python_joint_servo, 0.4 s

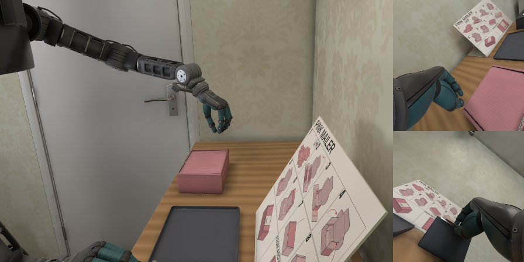R joints 36 58 -106 63 -70 -82 172, 502 -538 893, 89 -16 -42, 41 -8 91, 0, tips 16 45 123, 21 59 125, 4 60 125, -12 58 122. L joints 59 24 -73 66 60 -40 5, 681 73 971, 6 -4 -100, -80 59 -8, 7, tips 15 -36 124, 21 -57 126, 4 -58 125, -13 -59 122. Torso joints 658. Base. Camera 635 -985 1283, -2 96 -28, 100 0 -7
right.servo_j([0.625, 1.009, -1.851, 1.099, -1.228, -1.431, 3.010])
right.gripper.move(0.000)
right.move_thumb(0.016, 0.045, 0.123)
right.move_index(0.021, 0.059, 0.125)
right.move_middle(0.004, 0.060, 0.125)
right.move_ring(-0.012, 0.058, 0.122)
left.servo_j([1.036, 0.423, -1.280, 1.152, 1.042, -0.703, 0.093])
left.gripper.move(0.007)
left.move_thumb(0.015, -0.036, 0.124)
left.move_index(0.021, -0.057, 0.126)
left.move_middle(0.004, -0.058, 0.125)
left.move_ring(-0.013, -0.059, 0.122)
torso.move(0.658)
base.move(0.000, 0.000, 0.000)

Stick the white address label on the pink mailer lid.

right.servo_j([0.633, 1.040, -1.851, 1.147, -1.232, -1.430, 2.993])
right.move_thumb(0.016, 0.055, 0.118)
right.move_index(0.021, 0.052, 0.122)
right.move_middle(0.004, 0.055, 0.123)
right.move_ring(-0.012, 0.056, 0.121)
left.servo_j([1.035, 0.424, -1.280, 1.155, 1.041, -0.703, 0.096])
left.move_thumb(0.015, -0.035, 0.124)
left.move_index(0.021, -0.058, 0.126)
left.move_middle(0.004, -0.058, 0.126)
